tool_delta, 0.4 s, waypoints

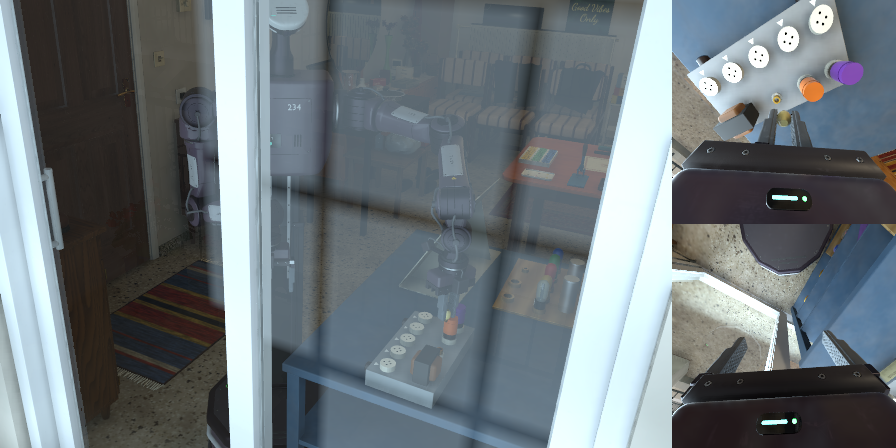R -150 834 1468, 0 100 0, 99 0 11, 110. L 294 804 1315, 0 100 1, 87 -1 49, 19. Base. Camera 961, 1 40 91, 100 -3 0

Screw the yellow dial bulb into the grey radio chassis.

R500500500500500500500 L492484548500500500482 B500500500
